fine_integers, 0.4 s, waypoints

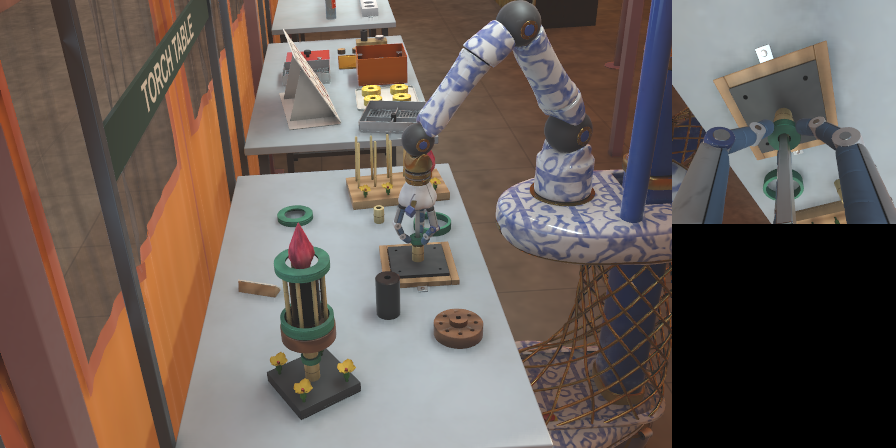R 444 132 93, 1 -1 -100, 68 -74 1, 32, tips 0 -21 146, 20 12 146, -23 14 146. Base. Camera 618 1648 985, 1 -87 -49, -100 2 -6
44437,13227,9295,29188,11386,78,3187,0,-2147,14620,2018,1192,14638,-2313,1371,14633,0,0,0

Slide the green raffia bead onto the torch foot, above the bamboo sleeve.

44413,13293,9191,29092,11503,73,1835,0,-2055,14623,1928,1177,14639,-2303,1366,14732,0,5,0
